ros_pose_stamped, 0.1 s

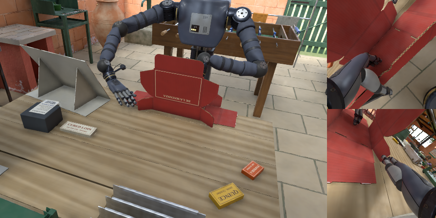R 628 -261 782, 9 18 -98, 46 86 21, 30, tips 55 104 74, 27 143 97, 5 153 102, -17 144 98, -40 120 88. L 475 65 805, -14 3 -99, -97 21 14, 90, tips 16 4 125, 21 -101 126, 4 -101 125, -12 -102 121, -28 -101 104. Base. Camera 1594 269 1422, -81 -26 -52, -33 94 5
right_pose: {position: {x: 0.6283, y: -0.2611, z: 0.7820}, orientation: {x: 0.241, y: 0.965, z: 0.101, w: 0.023}}
right_gripper: {position: 0.0295}
right_thumb: {thumb_x: 0.0551, thumb_y: 0.1037, thumb_z: 0.0744}
right_index: {index_x: 0.0266, index_y: 0.1432, index_z: 0.0970}
right_middle: {middle_x: 0.0047, middle_y: 0.1532, middle_z: 0.1022}
right_ring: {ring_x: -0.0174, ring_y: 0.1443, ring_z: 0.0976}
right_little: {little_x: -0.0396, little_y: 0.1203, little_z: 0.0885}
left_pose: {position: {x: 0.4754, y: 0.0653, z: 0.8051}, orientation: {x: 0.626, y: -0.777, z: -0.056, w: 0.043}}
left_gripper: {position: 0.0898}
left_thumb: {thumb_x: 0.0161, thumb_y: 0.0036, thumb_z: 0.1246}
left_index: {index_x: 0.0213, index_y: -0.1011, index_z: 0.1255}
left_middle: {middle_x: 0.0040, middle_y: -0.1014, middle_z: 0.1254}
left_ring: {ring_x: -0.0124, ring_y: -0.1018, ring_z: 0.1211}
left_little: {little_x: -0.0278, little_y: -0.1013, little_z: 0.1039}
base: {forward: 0.0000, left: 0.0000, turn_left: 0.000}

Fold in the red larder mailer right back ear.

right_pose: {position: {x: 0.6512, y: -0.2432, z: 0.7734}, orientation: {x: 0.224, y: 0.970, z: 0.094, w: 0.022}}
right_gripper: {position: 0.0293}
right_index: {index_x: 0.0265, index_y: 0.1429, index_z: 0.0971}
right_middle: {middle_x: 0.0047, middle_y: 0.1526, middle_z: 0.1029}
right_little: {little_x: -0.0398, little_y: 0.1230, little_z: 0.0855}
left_pose: {position: {x: 0.4738, y: 0.0666, z: 0.7979}, orientation: {x: 0.625, y: -0.776, z: -0.068, w: 0.053}}
left_gripper: {position: 0.0913}
left_thumb: {thumb_x: 0.0150, thumb_y: 0.0036, thumb_z: 0.1246}
left_middle: {middle_x: 0.0042, middle_y: -0.1039, middle_z: 0.1262}
left_ring: {ring_x: -0.0125, ring_y: -0.1016, ring_z: 0.1212}
left_little: {little_x: -0.0277, little_y: -0.1014, little_z: 0.1042}
